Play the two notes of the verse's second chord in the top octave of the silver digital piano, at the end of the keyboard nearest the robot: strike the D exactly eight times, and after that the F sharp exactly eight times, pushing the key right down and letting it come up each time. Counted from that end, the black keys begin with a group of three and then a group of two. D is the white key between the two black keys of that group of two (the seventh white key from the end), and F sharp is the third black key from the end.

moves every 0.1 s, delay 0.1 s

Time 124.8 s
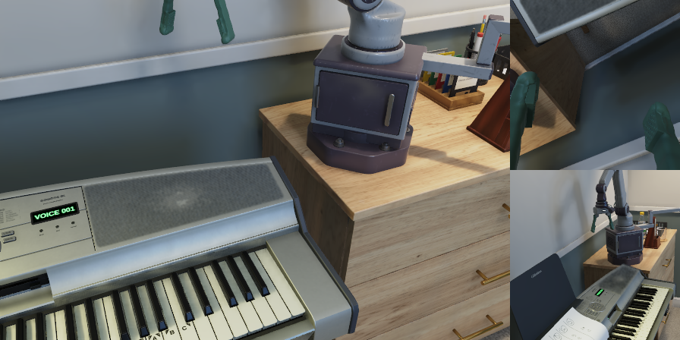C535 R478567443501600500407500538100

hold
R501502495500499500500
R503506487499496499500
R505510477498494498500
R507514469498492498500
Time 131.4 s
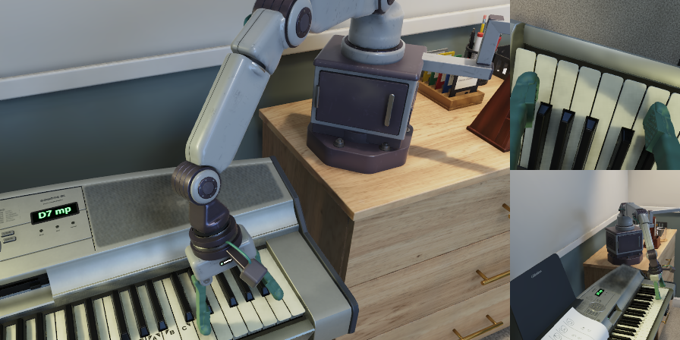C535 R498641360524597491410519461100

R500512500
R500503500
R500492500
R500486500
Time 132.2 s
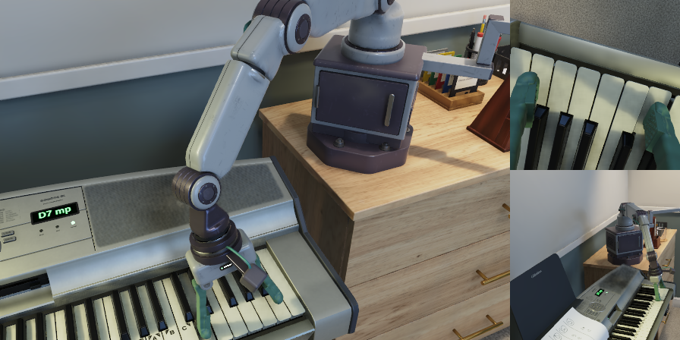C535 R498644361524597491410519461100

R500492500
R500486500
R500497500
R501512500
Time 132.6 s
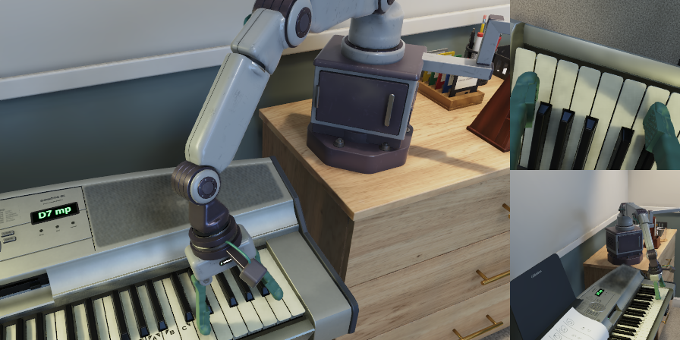C535 R497640360524597491410519461100

R501512500
hold
R500501500
hold
R500499500
R500491500
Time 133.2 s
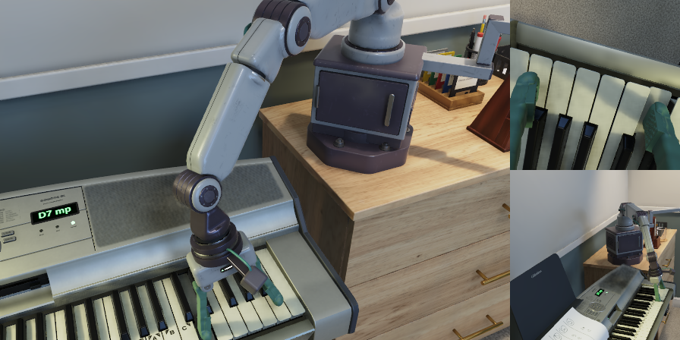C535 R498644360524597491410519461100

R500481501
R504479508
R510482516
R514490523
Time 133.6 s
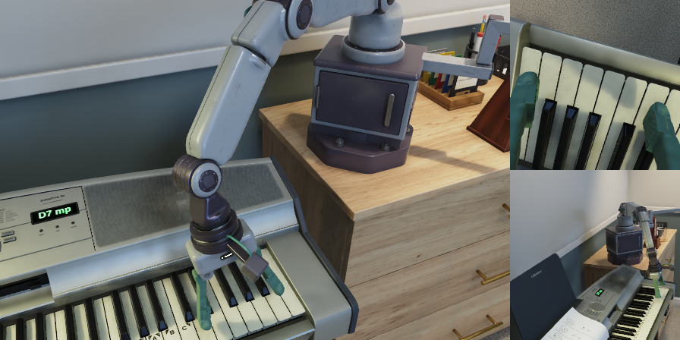C535 R498638362524597491410519461100

R516497526
R515502525
R512505520501500500500
R507505511
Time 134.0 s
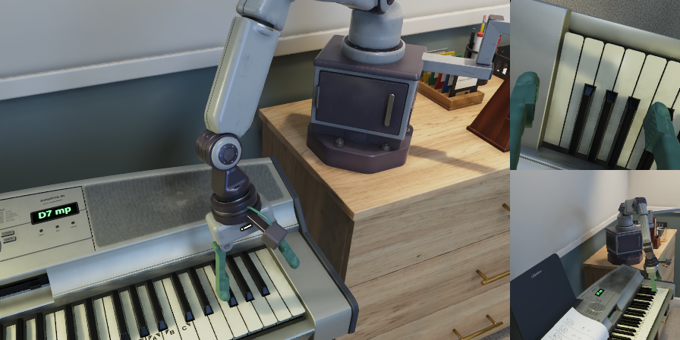C535 R505636372524597491410519461100

R502502503
hold
hold
R500509500
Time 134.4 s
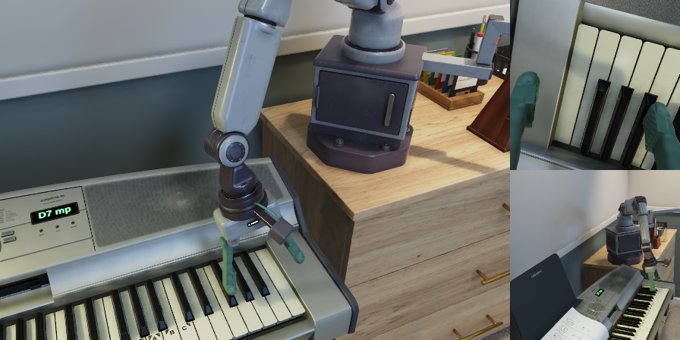C535 R506637375524597491410519461100

R500517500
R500513500
R500503500
R500492500
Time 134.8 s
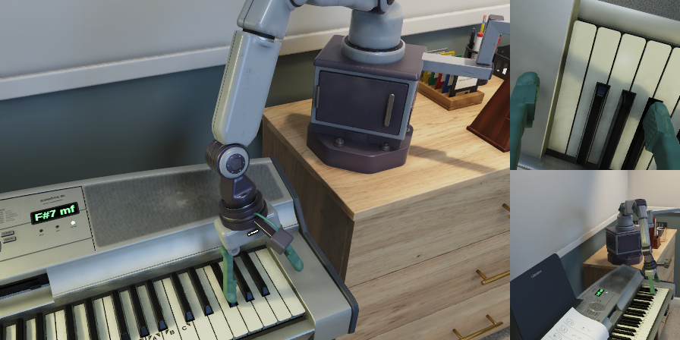C535 R506641375524597492410519461100

R500486500
R500497500
R500512500
R500512500
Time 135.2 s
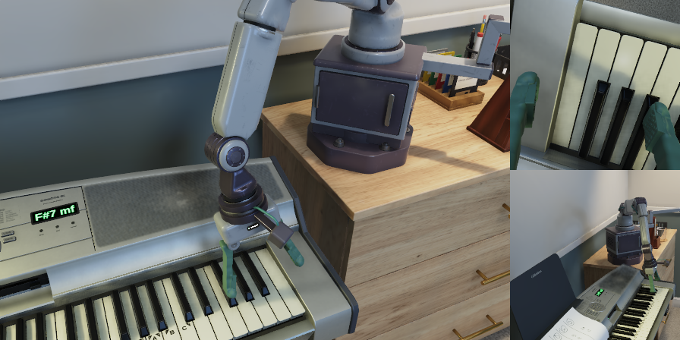C535 R506639375524597492410519461100

R500503500
R500492500
R500486500
R500497500
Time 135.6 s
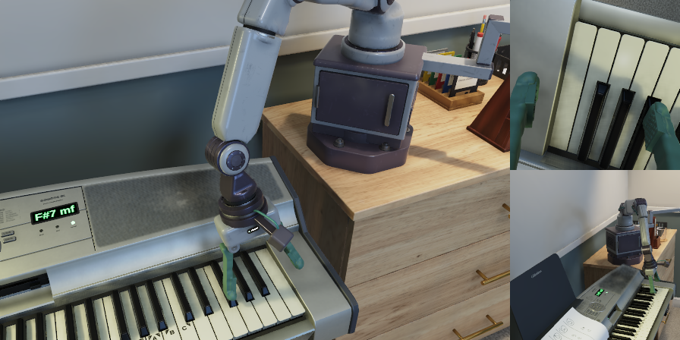C535 R506639375524597492410519461100

R500512500
R500512500
R500503500
R500493500
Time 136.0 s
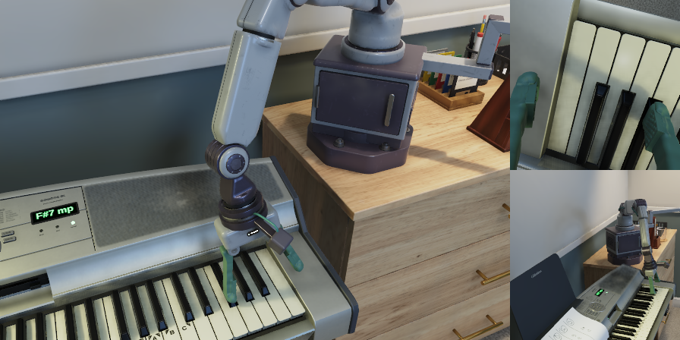C535 R506641375524597492410519461100

R500486500
R500497500
R500511500
R500512500
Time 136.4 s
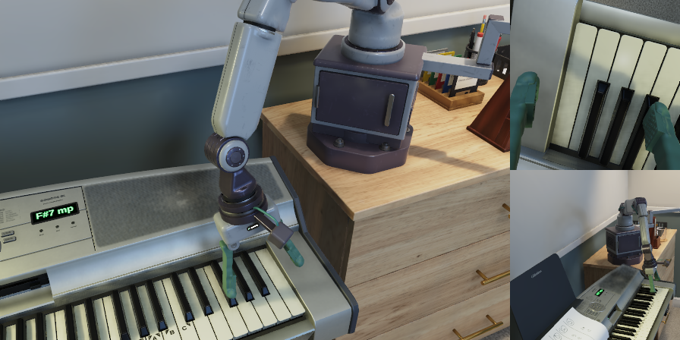C535 R506640375524597492410519461100

R500503500
R501493501
R501486500
R500497500
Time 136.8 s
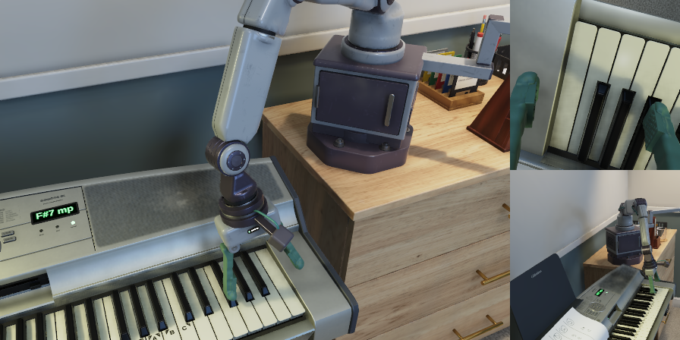C535 R507639375524597492410519461100

R500511500
R500512500
R500503500
R500493500
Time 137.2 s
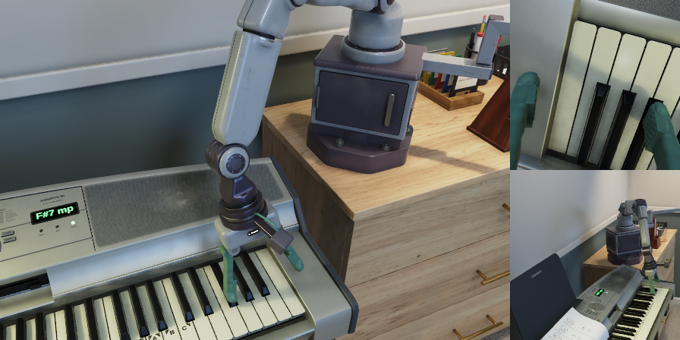C535 R506641375524597492410519461100

R500486500
R500497500
R500512500
R500512500
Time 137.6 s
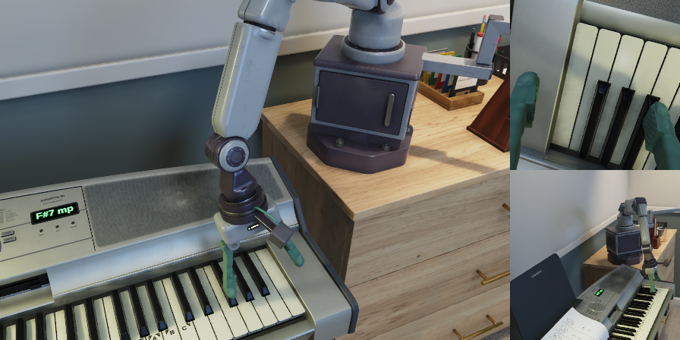C535 R507640375524597492410519461100

R500502500
R500492500
R500487500
R500497500
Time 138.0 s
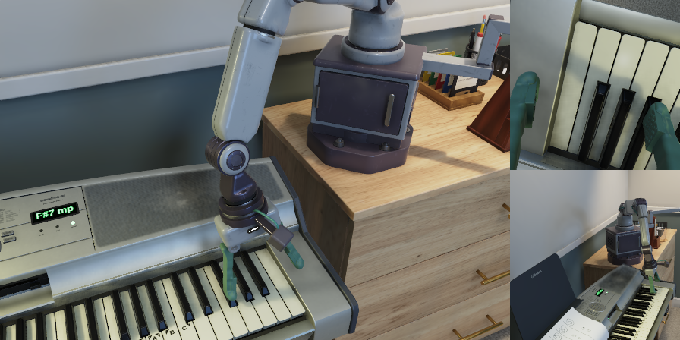C535 R506639375524597492410519461100

R500511500
R500512500
R500503500
R500493500
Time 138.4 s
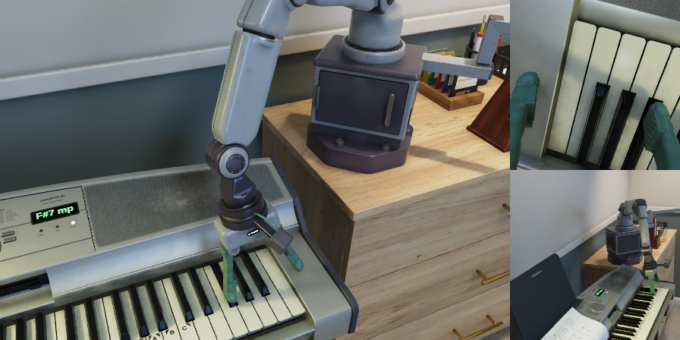C535 R506641375524597492410519461100

R500487500
R500497500
R500511500
R500511500
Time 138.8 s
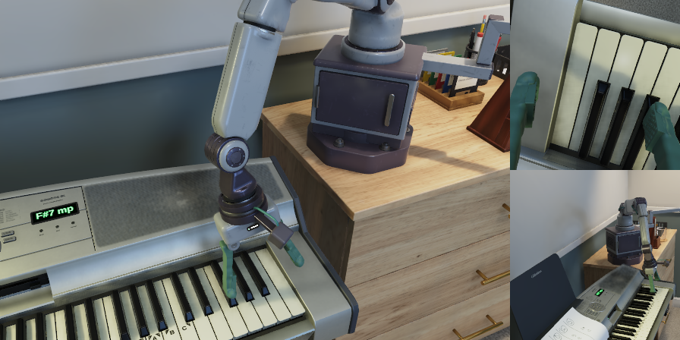C535 R506640375524597492410519461100

R500504500
hold
hold
R500491500
R501478501
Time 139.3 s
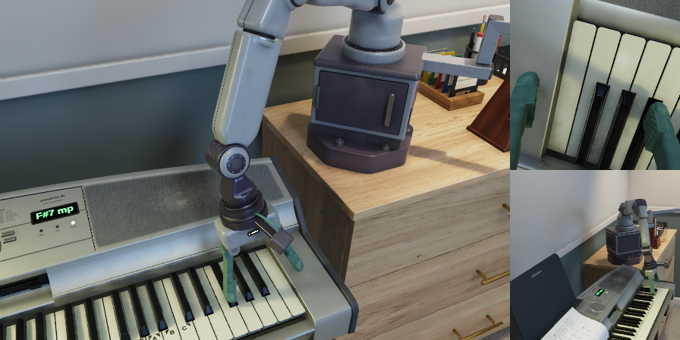C535 R506641375524597491410519461100

R502464503
R503455506
R505451510
R508453513
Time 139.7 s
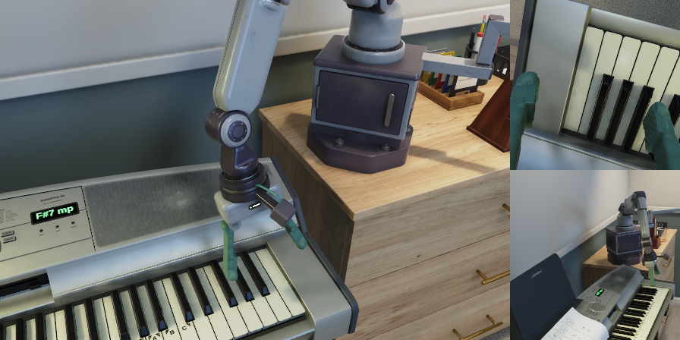C535 R507627376524597491410519461100

R509463514
R507475513
R504487508
hold
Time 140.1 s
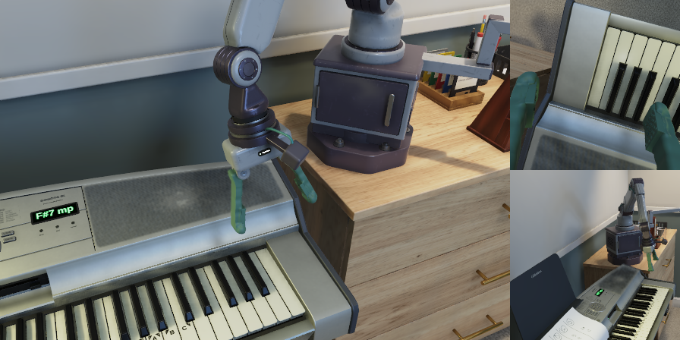C535 R510611382524597491410519461100

hold
hold
hold
hold
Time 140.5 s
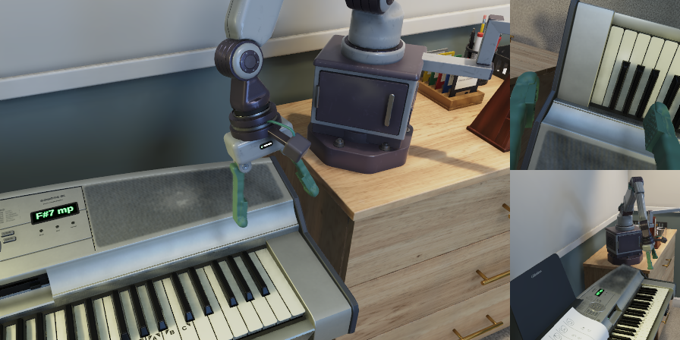C535 R511610383524597492410519461100

hold
hold
hold
hold
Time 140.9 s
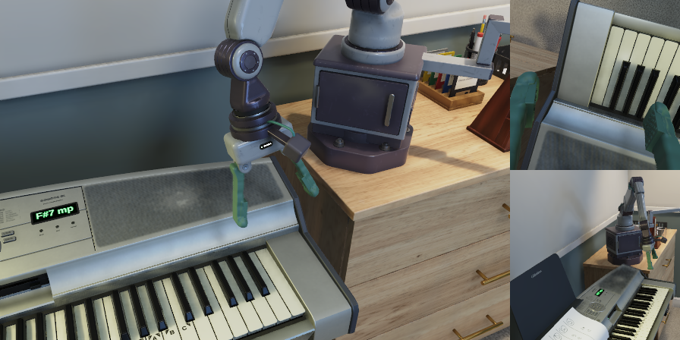C535 R511610383524597492410519461100

done
